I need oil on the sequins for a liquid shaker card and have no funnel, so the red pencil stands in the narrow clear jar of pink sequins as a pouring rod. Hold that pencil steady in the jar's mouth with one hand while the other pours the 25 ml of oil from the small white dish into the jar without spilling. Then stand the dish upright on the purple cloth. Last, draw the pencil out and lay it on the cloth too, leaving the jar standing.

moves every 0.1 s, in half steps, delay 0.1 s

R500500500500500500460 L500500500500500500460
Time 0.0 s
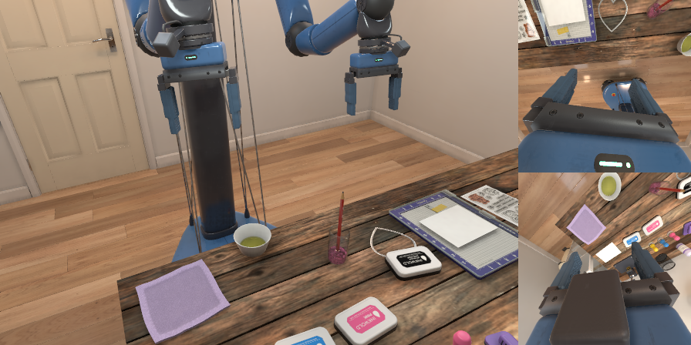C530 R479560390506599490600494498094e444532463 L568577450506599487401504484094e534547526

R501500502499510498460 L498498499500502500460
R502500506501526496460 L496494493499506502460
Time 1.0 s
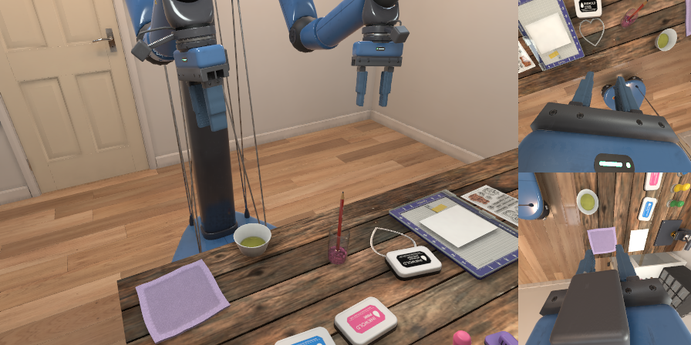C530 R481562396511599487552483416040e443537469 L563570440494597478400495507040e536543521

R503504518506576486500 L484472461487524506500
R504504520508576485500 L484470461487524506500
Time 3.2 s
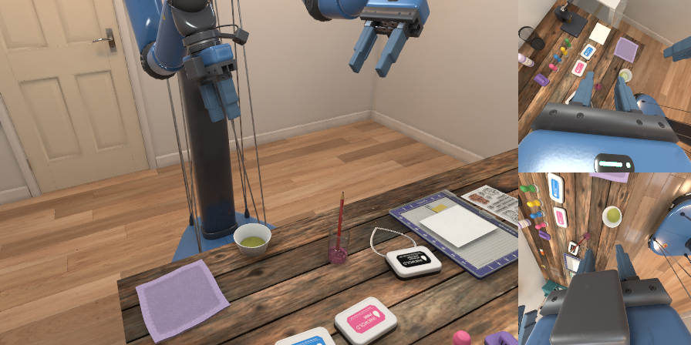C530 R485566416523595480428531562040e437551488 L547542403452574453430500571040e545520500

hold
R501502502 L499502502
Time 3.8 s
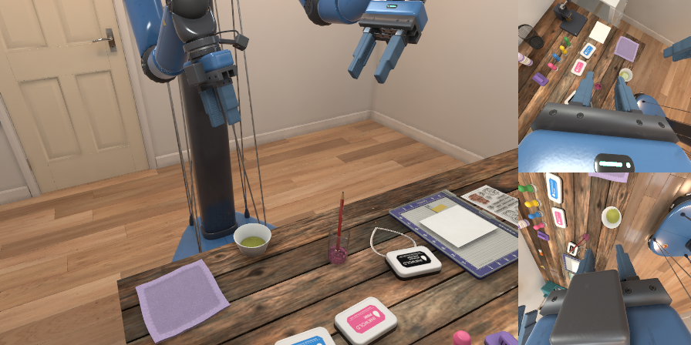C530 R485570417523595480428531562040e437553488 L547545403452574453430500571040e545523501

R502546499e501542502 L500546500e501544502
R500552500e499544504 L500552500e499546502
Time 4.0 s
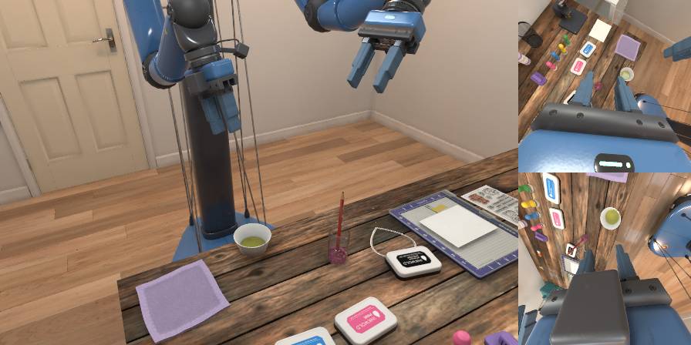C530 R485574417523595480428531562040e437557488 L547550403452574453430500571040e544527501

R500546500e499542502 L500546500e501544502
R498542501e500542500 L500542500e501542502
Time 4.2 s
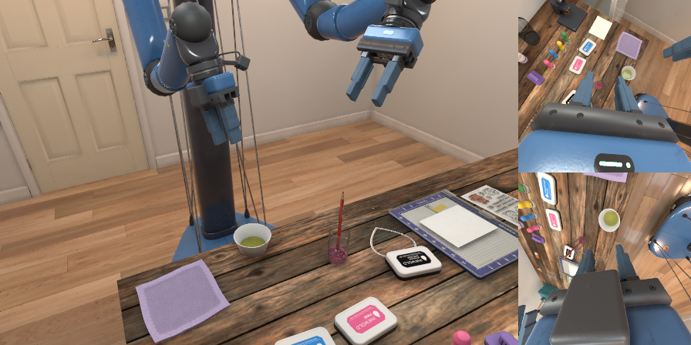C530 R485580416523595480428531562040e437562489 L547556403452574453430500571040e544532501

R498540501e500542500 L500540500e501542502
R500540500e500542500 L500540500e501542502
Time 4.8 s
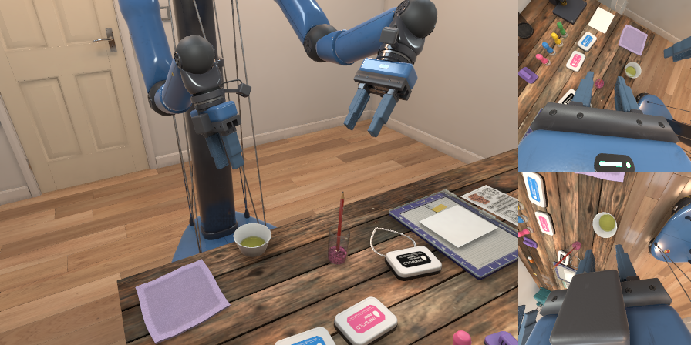C530 R485595416523595480428531562040e436577489 L547570403452574453430500571040e544546501

R500540500e500540500 L500540500e500542500
R498540501e500540500 L500540500e500542500
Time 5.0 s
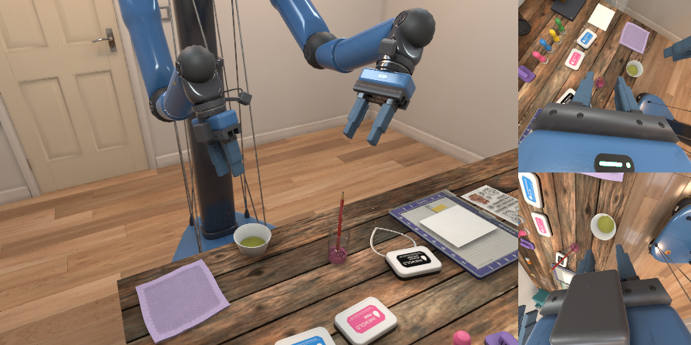C530 R485599416523595480428531562040e437581489 L548575403452574453430500571040e544551501

R498540501e500542500 L498540501e500542500
R500540500e500542500 L498540501e500542500
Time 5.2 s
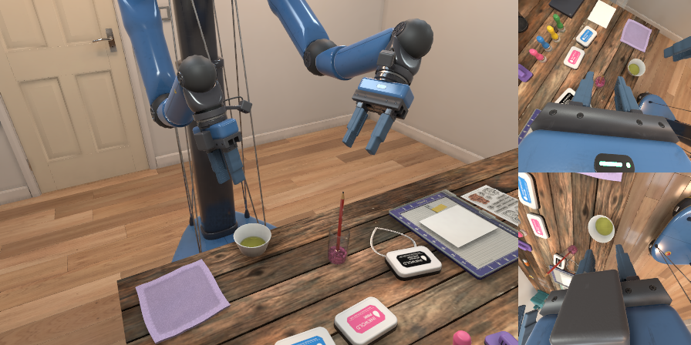C530 R485604416523595480428531562040e437586489 L548579403452574453430500571040e544556501

R500542500e500542500 L500542500e501542502
R500542500e500542500 L500542500e501542502
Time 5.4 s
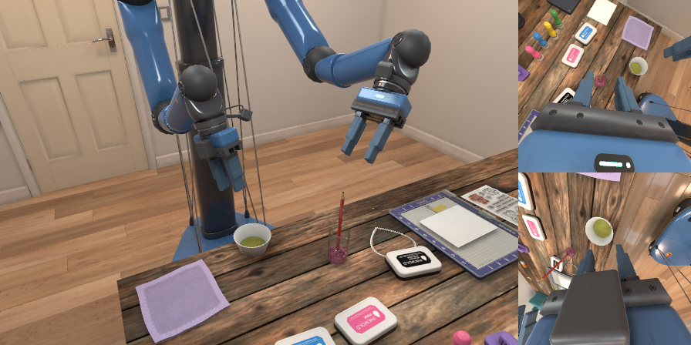C530 R485608416523595480428531562040e437591489 L547584403452574453430500571040e544560501

R501540502e500542500 L500540500e501542502
R501538502e500540500 L500538500e500542500
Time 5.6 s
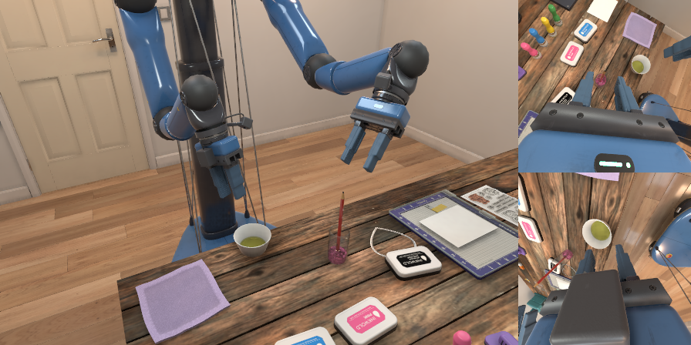C530 R485613416523595480428531562040e436595489 L547589403452574453430500571040e544565501

R500540500e500540500 L500538500e501542502
R500538500e500540500 L500536500e500542500
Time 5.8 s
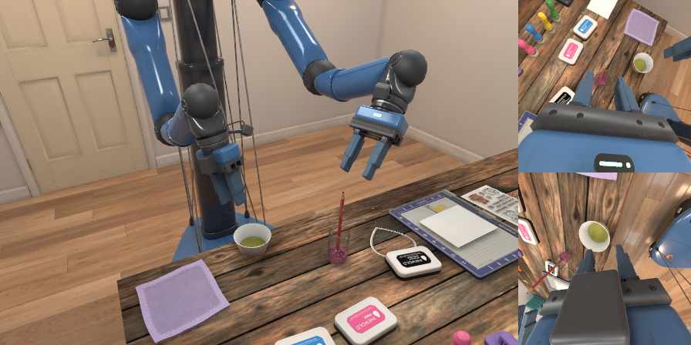C530 R485618417523595480428531562040e437600489 L547593403452574453430500571040e544570501

R500530500e503540497 L500530500e500540500
R500520500e503530495 L500520500e502530499
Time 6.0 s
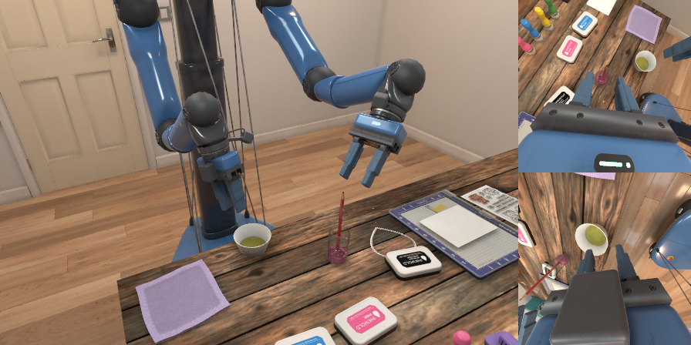C530 R485622416523595480428531562040e437604489 L547597403453574453430500571040e544574501

R500510500 L501510502
L499502502
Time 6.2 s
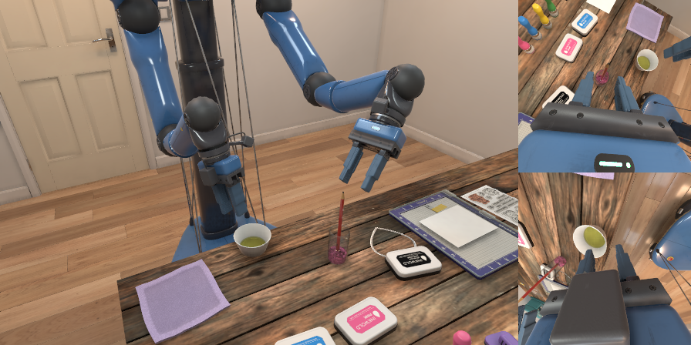C530 R485624416523595480428531562040e437608488 L548599402452574453430500571040e545578500

hold
hold
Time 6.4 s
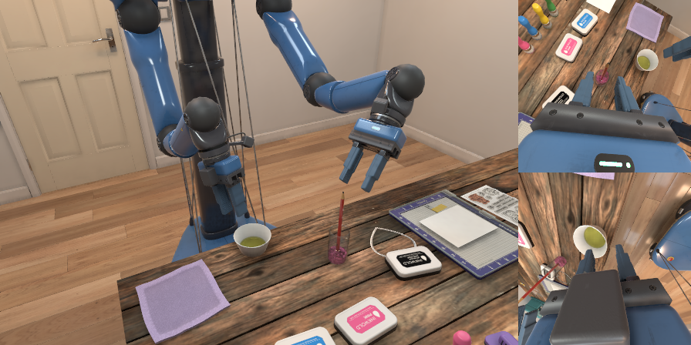C530 R485624416523595480428531562040e437608488 L547599403452574453430500571040e545578500

L500502500
hold
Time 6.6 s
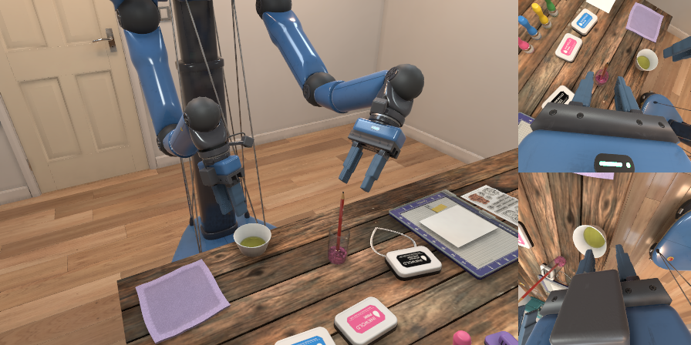C530 R485624416523595480428531562040e437608488 L547599403452574453430500571040e545578500

R500504500 L498504499
R502512499 L494510494
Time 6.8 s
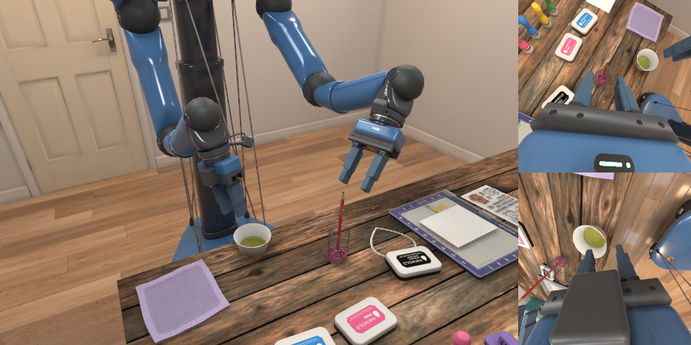C530 R485624416523595480428531562040e437608488 L547599403452574453430500571040e545578500

R505524496 L488520489
R506534494 L482528482
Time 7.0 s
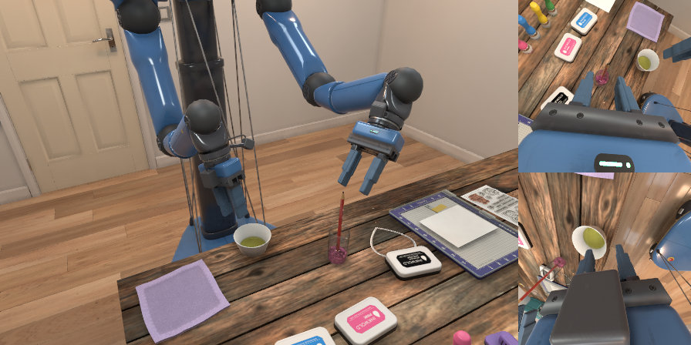C530 R485626416523595480428531562040e437608488 L546601402452574453430500571040e544578500

R508540491 L478534482
R510542491 L477534480
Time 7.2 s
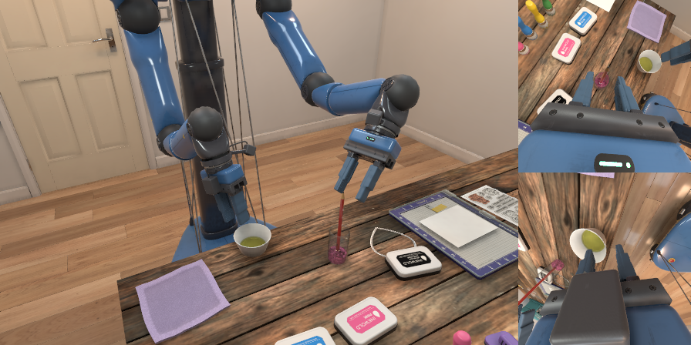C530 R486630415523595480428531562040e437609489 L544604400452574453430500571040e543578500

R508534493 L482530482
R505524496 L488520489
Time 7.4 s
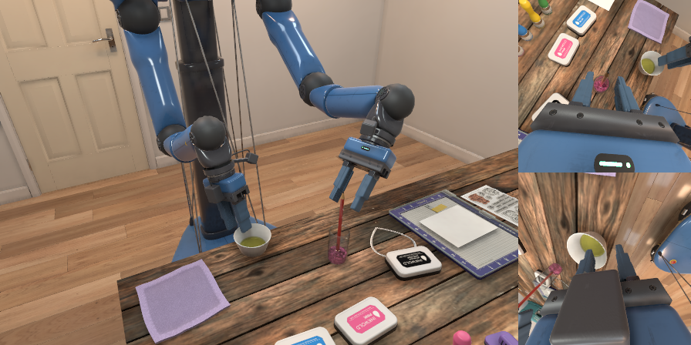C530 R487634414523595480428531562040e436609489 L542608397452575453430500571040e542577499

R502514499 L492512494
hold
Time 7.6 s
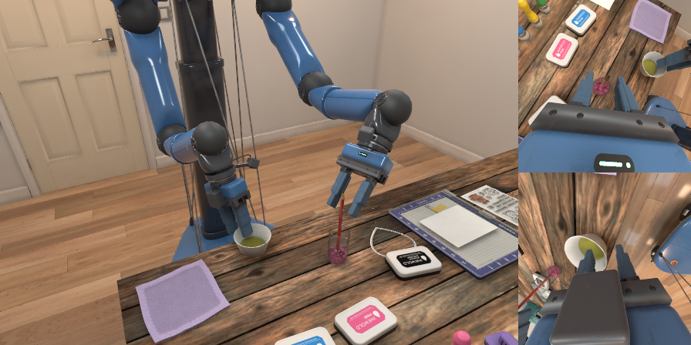C530 R488637414523595480428531562040e436609490 L541610396452574453430500571040e541577498

hold
hold
R500500500500500500460 L500500500498500501460
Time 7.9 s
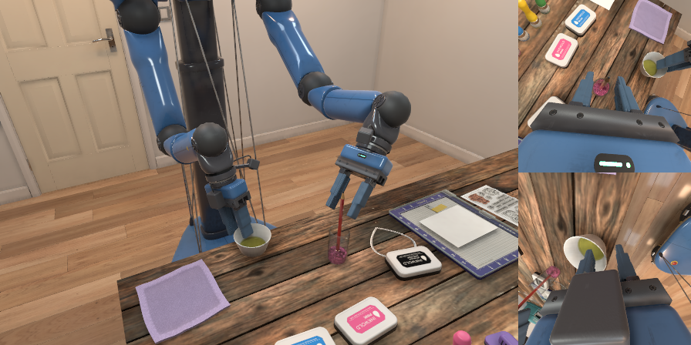C530 R488637414523595480428531562040e436609490 L540610396452574453430500571040e541577498

hold
hold
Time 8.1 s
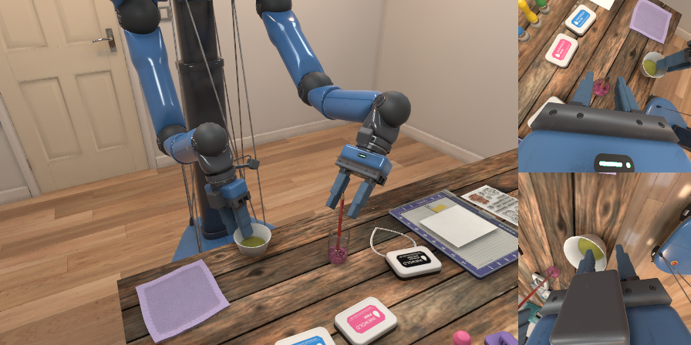C530 R488637414523595480428531562040e436609490 L540611396452574453430500571040e541577498

hold
hold
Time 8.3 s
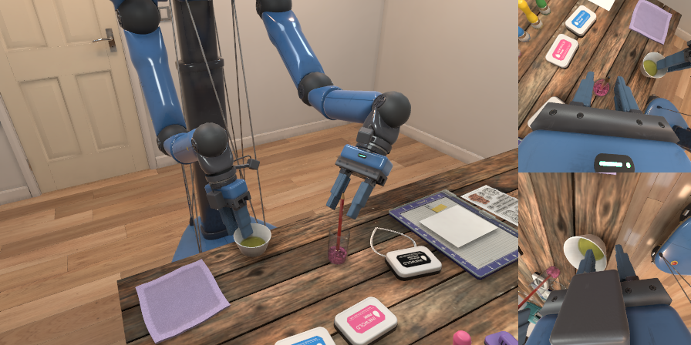C530 R488637414523595480428531562032e436609490 L540611396452574453430500571031e541577498

hold
hold
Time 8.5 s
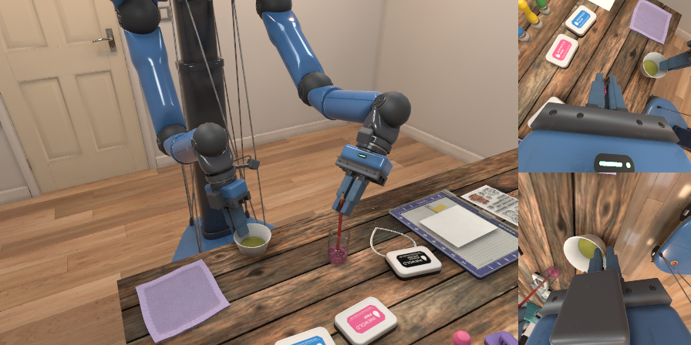C530 R488637414523595480428531562006e436609490 L540611396452574453430500571007e541577498

hold
hold
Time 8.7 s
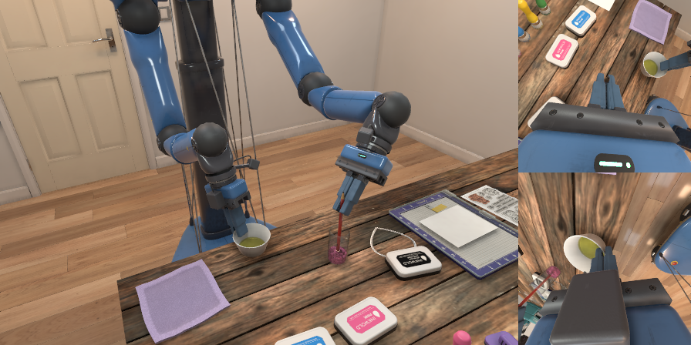C530 R488637414523595480428531562005e436609490 L540611396452574453430500571006e541577498

hold
R501490502 L501500502
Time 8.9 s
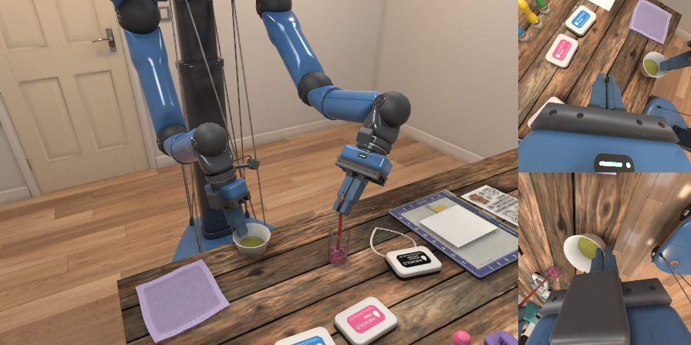C530 R488637414523595480428531562005e436609490 L540611396452574453430500571006e541577498

R501478498
R505470484499496502500 L499500504498500501500
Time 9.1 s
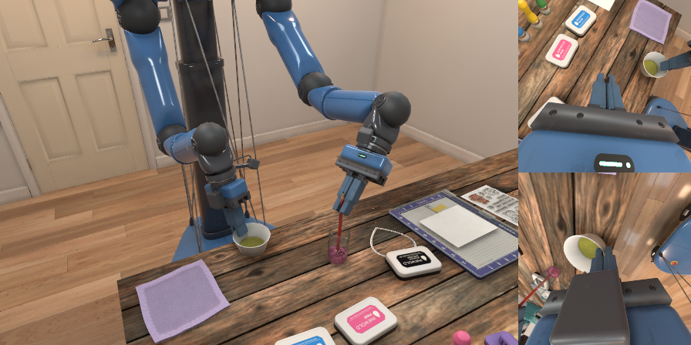C530 R488636414523595480428531562005e436609490 L540611396452574453430500571006e541577498

R510470470495492504500 L499500504
R516468455494488506500 L499500504496500499500
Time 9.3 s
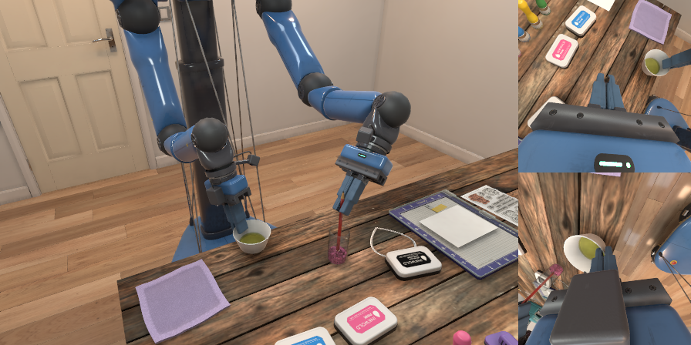C530 R488633412523595480427530561005e438608488 L540611397452574452430501571006e541578499

R519468446492486509500 L499500504496500499500
R525470444490484507500 L500500506496500499500
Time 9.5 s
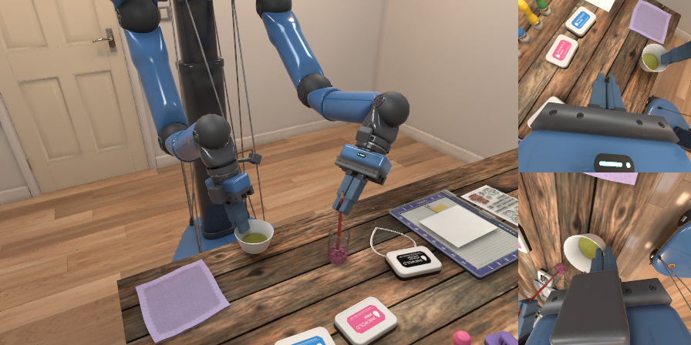C530 R490630408522595479424530557005e440605483 L540610397452573451430502571006e540579500

R531472445488482508500 L500500506496500499500
R536472447488482508500 L500500506494500500500
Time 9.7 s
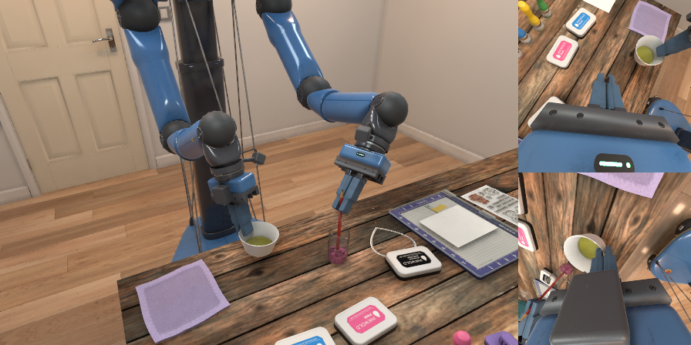C530 R492627401520595477419529551005e443601478 L540610398452572450430503571006e540581501

R539472450488482508500 L500500506494500500500
R544476453488480508500 L500500506494500500500
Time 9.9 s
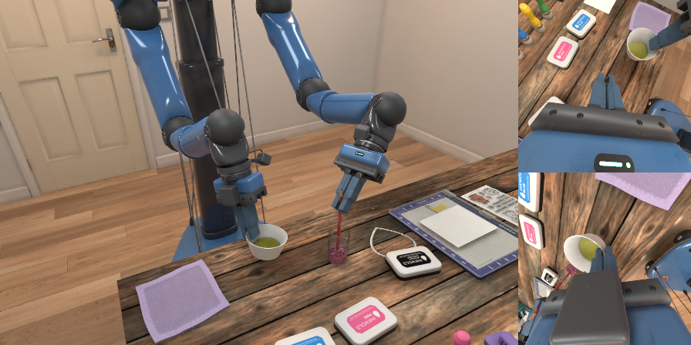C530 R496624395518595474415529544005e447597474 L540610398453571448430505571006e540583502

R550478458487478506500 L500500506496500499500
R554478465487476506500 L500500506496500499500
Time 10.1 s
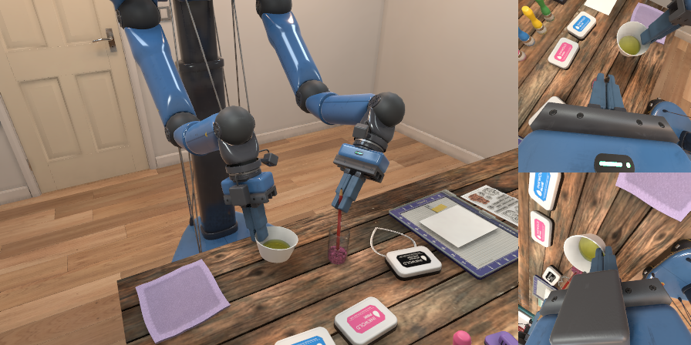C530 R501621390517594471411527536005e451592470 L540610399453570446430507571006e540585504

R558480470487476506500 L499500504
R562480477485474505500 L499500504498500501500
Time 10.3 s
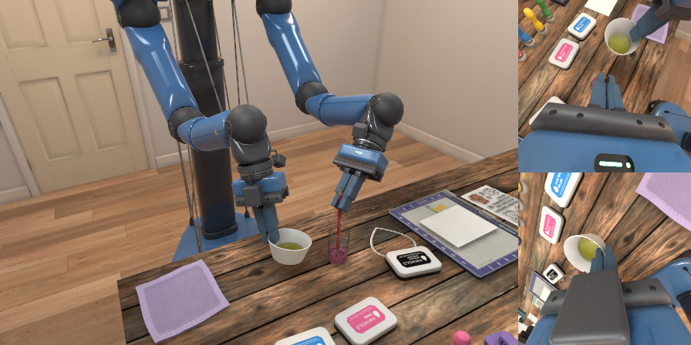C530 R507619385518593469407526526005e454588467 L540611400453569445430508571006e539586505

R564482485483470505500 L499500504498500501500
R561486494483470505500 L499500504498500499500
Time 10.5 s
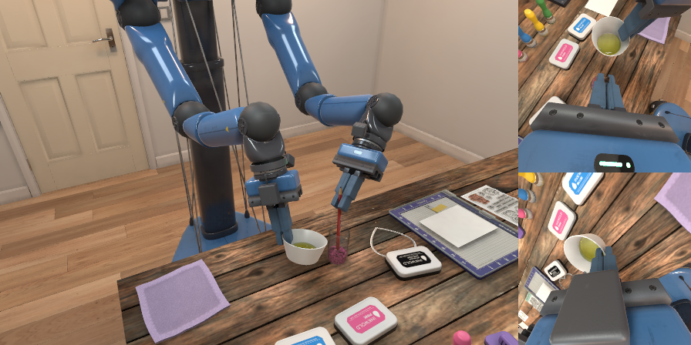C530 R514617382519592465405526516005e458584465 L540611400453568444430509571006e539587505

R557486501484470503500
R550488508484470501500 L498500501500500500500
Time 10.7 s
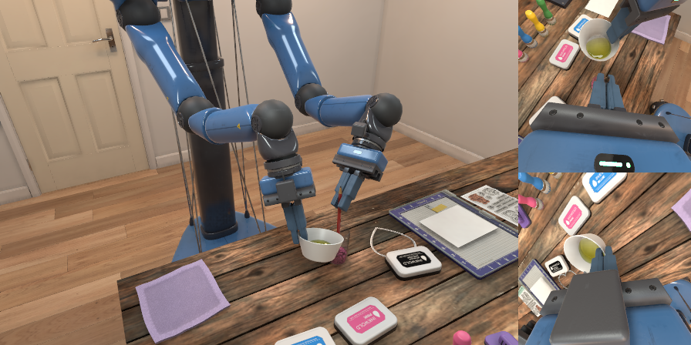C530 R521615381521590462403524503005e461581465 L540611400453568444430510570006e539588506

R543492512484470501500
R531496513485472500500
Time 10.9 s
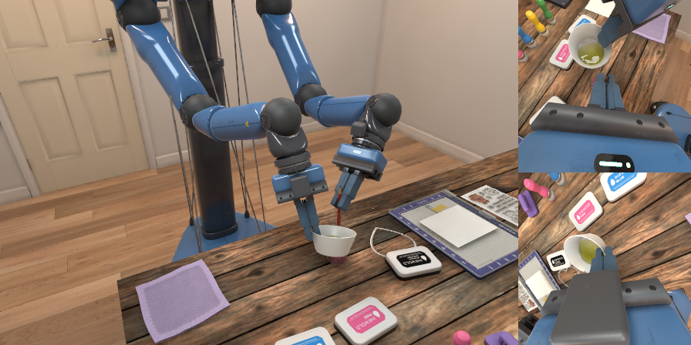C530 R527614382525588459403523490005e463580466 L540611400453568443430510570006e539588506

R522496512489478499500
R515498508492484500500
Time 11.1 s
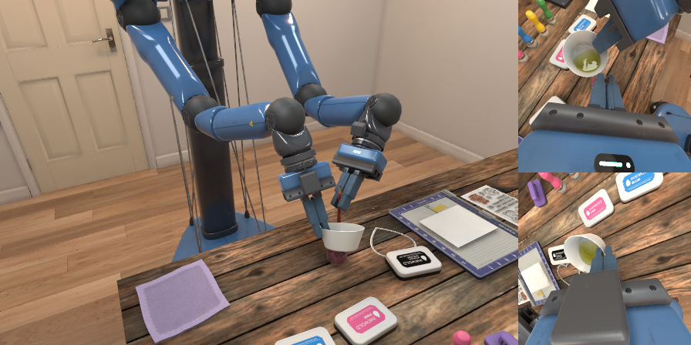C530 R530614383529586457405521478005e463582468 L540611400453568443430510570006e539588506

R509500503494488500500
hold
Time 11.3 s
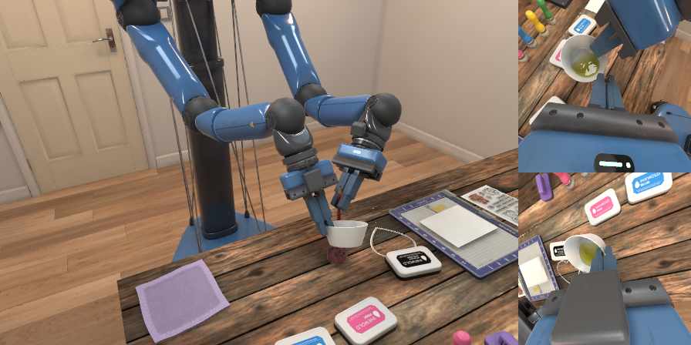C530 R532613384532584456406520471005e463583469 L540611400453568443430510570006e539588506

R500498500
hold
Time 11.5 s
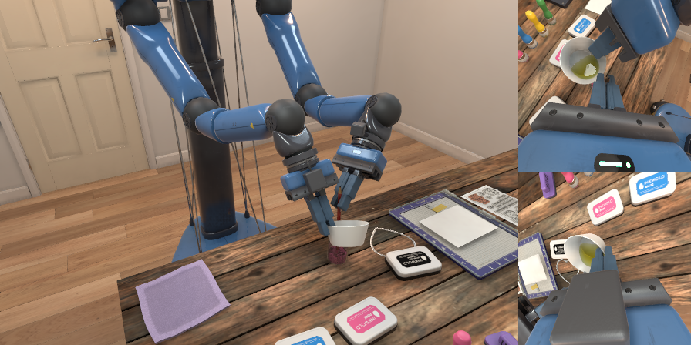C530 R533614384533583456407520468005e463583469 L540611400453568443430510570006e539588506

hold
R501500504491500499500
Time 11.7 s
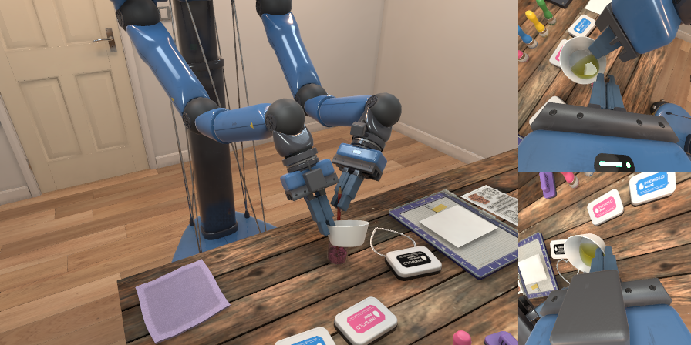C530 R533613384533583456407520468005e463583469 L540611400453568443430510570006e539588506

R502502508482498497500
R500502508480498498500
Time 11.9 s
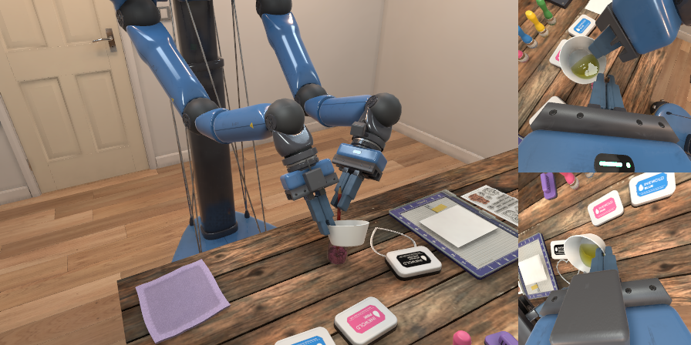C530 R533613384534582454407520468005e463585470 L540611400453568444430510570006e539588506

R500500506480500498500
R499500504481502500500
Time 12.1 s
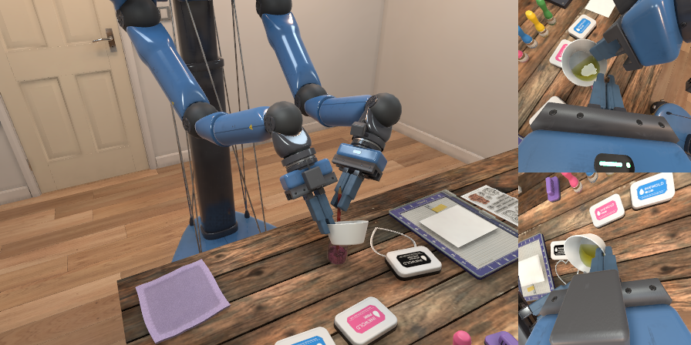C530 R533614385535578448408518465005e461588473 L540611400453568443430510570006e539588506

R499500504483500499500
R499498504485500498500
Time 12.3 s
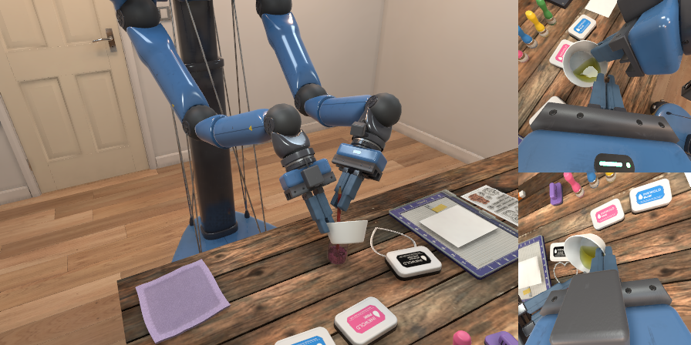C530 R533614386534574442408515465005e460591476 L540611400453568443430510570006e539588506

R499498502485500498500
R499498502487500500500
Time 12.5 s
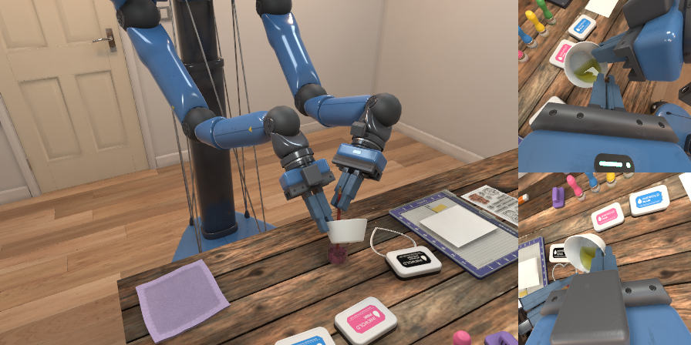C530 R533614386535570438408514464005e459594479 L540611400453568443430510570006e539588506

R501496502487500500500
R501498504487500498500
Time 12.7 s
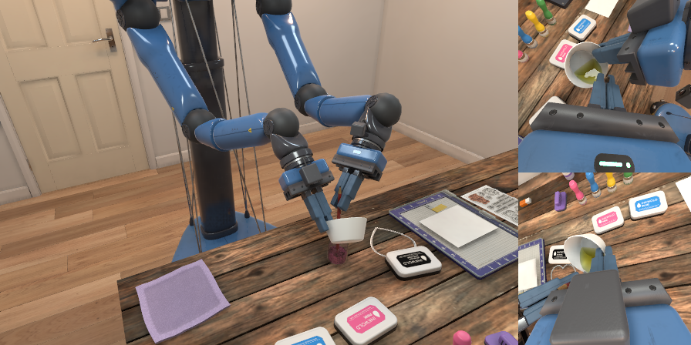C530 R533614387535567435408512463005e459595480 L540611400453568443430510570006e539588506

R499498504485500498500
R499498502485500498500
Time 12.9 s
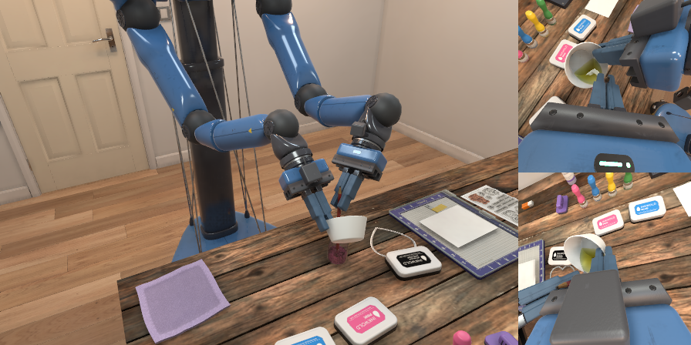C530 R533613387535563431408511463005e458597482 L540611400453568443430510570006e539588506

R501498502487500498500
R499498502487500500500
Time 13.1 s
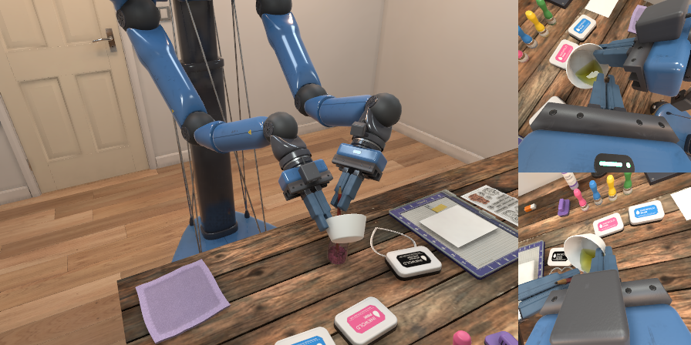C530 R533613387536559428408509462005e457598484 L540611400453568443430510570006e539588506

R499498502485500500500
R499498504485500498500
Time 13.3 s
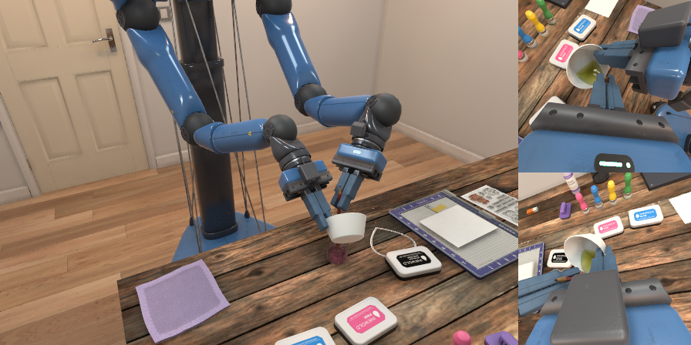C530 R533613387536556425408507461005e456600485 L540611400453568443430510570006e539588506

R499498504485500498500
R499498504485500498500
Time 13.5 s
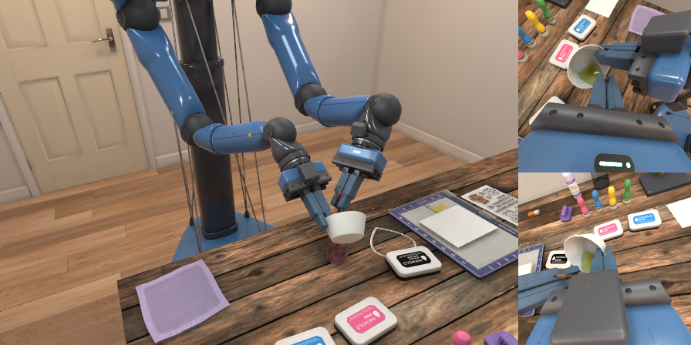C530 R533613388536551422408505461005e455601487 L540611400453568443430510570006e539588506

R499498504485500498500
R499498504483500499500
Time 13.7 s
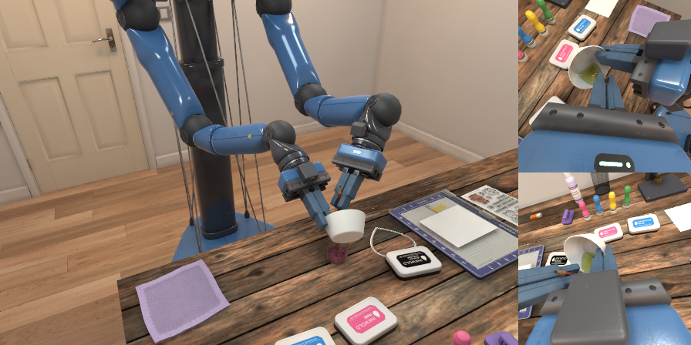C530 R533613388536546419408503461005e454602489 L540611400453568443430510570006e539588506

R499498504483500499500
R500498506483500499500
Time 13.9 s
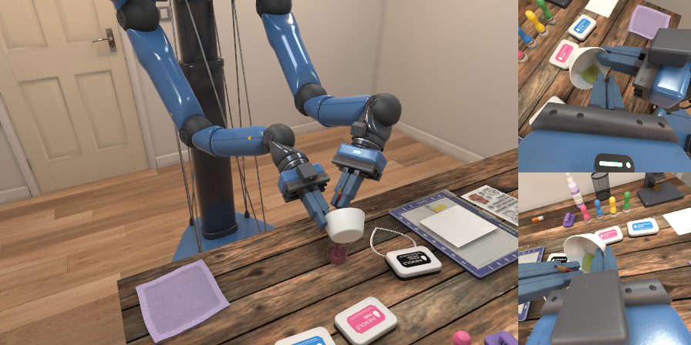C530 R533612389536541416408501461005e453604490 L540611400453568443430510570006e539588506

R500498508480500498500
R500496506480500498500
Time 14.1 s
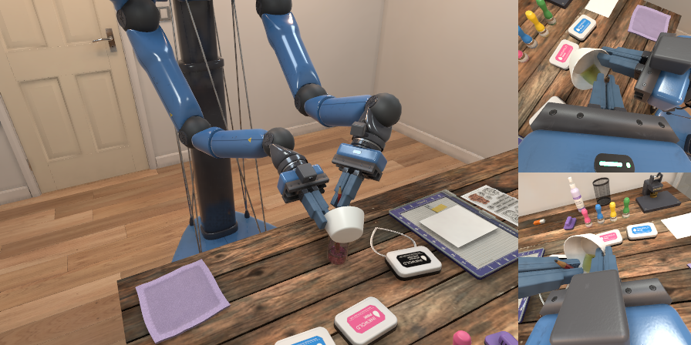C530 R533612389536535414408499461005e452605492 L540611400453568443430510570006e539588506

R498496507480500498500
R498494507479500498500
